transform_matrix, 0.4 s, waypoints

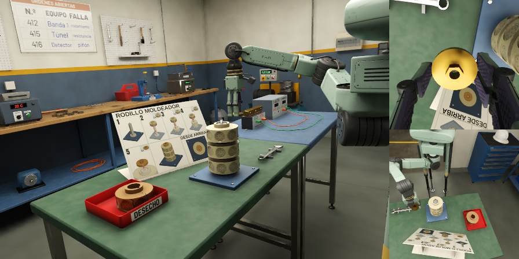R 733 -75 1026, 0 0 -100, -34 94 0, 56. Base. Camera -29 759 1213, 77 -60 -22, -63 -77 -8
matrix: -0.942 -0.337 0.004 0.733 -0.337 0.942 -0.004 -0.075 -0.003 -0.005 -1.000 1.026; gripper: 0.056
base: 0.000 0.000 0.000

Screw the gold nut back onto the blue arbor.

matrix: -0.918 -0.397 0.002 0.703 -0.397 0.918 0.002 0.014 -0.002 0.001 -1.000 1.056; gripper: 0.047
base: 0.000 0.000 -0.001
